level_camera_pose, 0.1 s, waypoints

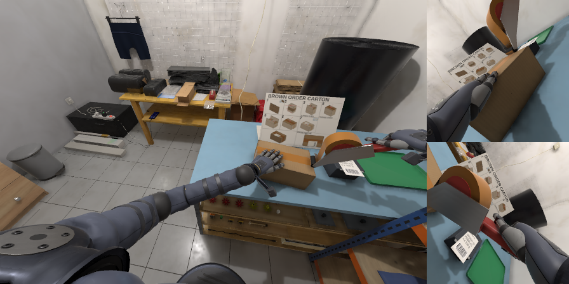R 629 371 345, 38 90 20, -5 -20 98, 0, tips 65 97 77, 22 45 80, 5 44 75, -11 41 70, -28 44 67. L 253 562 398, 33 90 29, -67 43 -60, 31, tips 55 -104 73, 27 -146 94, 4 -156 99, -18 -147 95, -40 -124 84. Base. Head 17 43. Camera 1397, 0 68 73, 100 0 0
R657593336538590520495480598000t500500500i500500500m500500500r500500500l500500500 L563641350533590529433543440031t500500500i500500500m500500500r500500500l500500500 B500500500 E500500

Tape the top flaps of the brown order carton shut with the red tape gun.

R663595335540590519494482598000t499498503i500499496m500501496r500501496l500501498 L563643350530592526431540439027t500501502i501505505m501505506r501505506l500502503
